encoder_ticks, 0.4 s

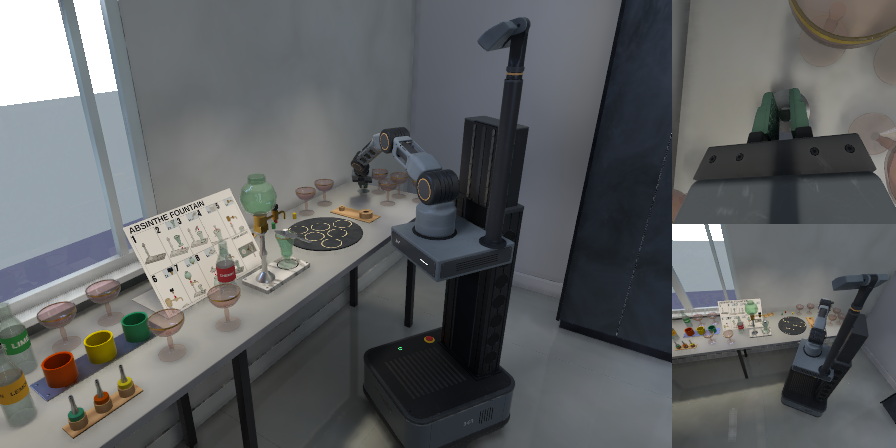R joints 90 65 60 -44 31 -110, -2 -691 72, -35 -51 -79, -82 58 -1, 16. Torso joints 494. Base. Camera 974 1255 811, -36 -84 -40, -92 40 -2
3067,2784,2727,1546,2398,792,16,494,0,0,2048

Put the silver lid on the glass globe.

3021,2580,2955,1511,2393,840,14,494,0,0,2048
